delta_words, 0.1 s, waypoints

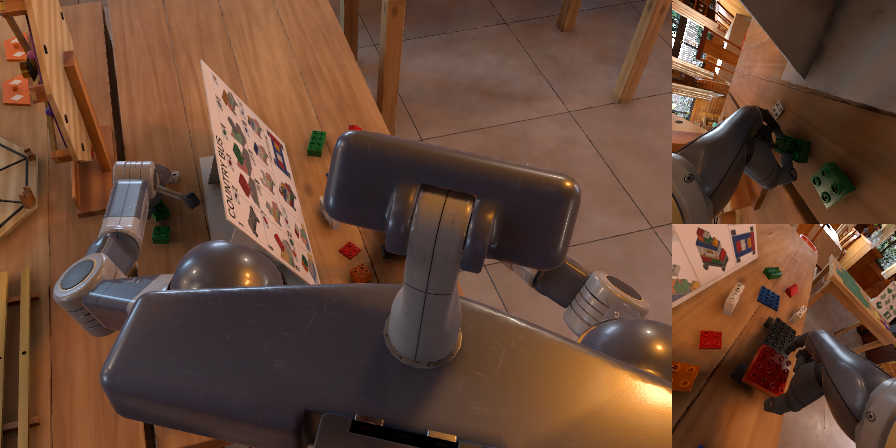R 146 1073 888, 0 100 0, -20 0 98, 56, tips 15 -2 124, 15 94 125, 6 44 68, -10 41 61, -22 40 54. L -382 1110 979, -31 95 6, -19 0 -98, 15, tips 17 -26 106, 17 -68 107, 6 -44 70, -10 -41 62, -21 -39 57. Base. Camera 1129, 0 77 64, 100 0 0

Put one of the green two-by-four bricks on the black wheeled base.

R right 34 up 35 near 17t500501500i500500500m500500506r500500503l500499504 L right 1 up 64 near 4 tipaway 0 close 15t501495499i501505499m500500498r500500500l500499497 B500500500
